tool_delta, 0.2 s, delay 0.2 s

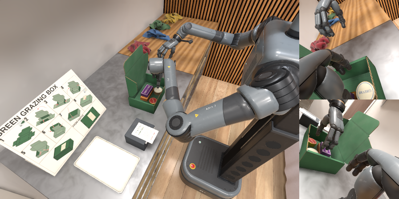R 110 620 945, -28 94 -19, -77 -34 -54, 62, tips 17 8 123, 27 86 125, 6 86 124, -16 86 121. L 51 651 735, 0 100 -1, -8 -1 -100, 73, tips 17 -2 123, 28 -91 124, 6 -92 125, -13 -40 67. Base. Camera 1555, 0 75 67, 100 1 0

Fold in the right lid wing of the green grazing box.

R500500500500500500501t500500500i500500500r500500500 L500524499500500475474t500486500i499515500m500514500r500500501 B500500500
